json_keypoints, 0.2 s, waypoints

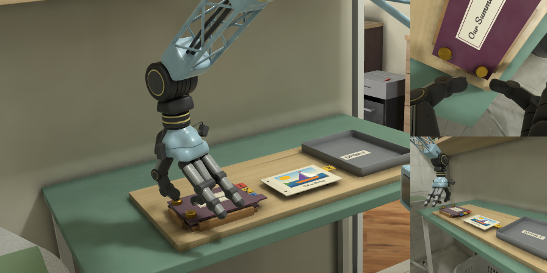R 361 638 84, 0 0 -100, -70 -72 0, 36, tips 0 -31 158, 30 124 157, 0 28 160, -30 124 158. Camera -702 654 574, 95 -6 -31, -10 -99 -9
{"arm": {"points": [361.4, 638.3, 204.5, 380.7, 657.7, 84.3, 341.7, 617.8, 84.6], "thumb": [0.0, -30.7, 158.0], "index": [30.3, 124.4, 157.3], "middle": [0.0, 28.4, 160.2], "ring": [-30.3, 124.0, 157.7]}}

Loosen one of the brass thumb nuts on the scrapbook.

{"arm": {"points": [361.1, 637.7, 204.7, 380.9, 657.9, 84.7, 341.2, 617.2, 84.8], "thumb": [0.0, -30.5, 158.0], "index": [30.3, 125.5, 156.8], "middle": [0.0, 28.9, 159.5], "ring": [-30.3, 125.5, 156.8]}}
